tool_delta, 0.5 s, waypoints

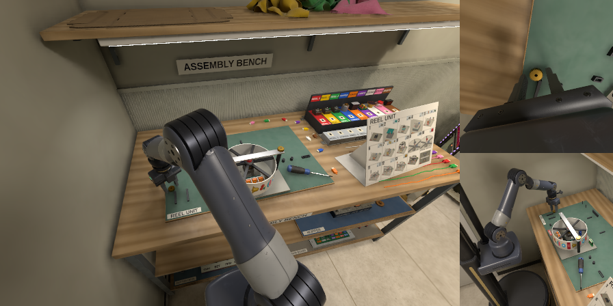R -248 650 466, 1 100 0, 71 -1 70, 40. Base. Camera 688, 0 70 72, 100 0 0

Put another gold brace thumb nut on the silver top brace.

R500500511501500501500 B501500500
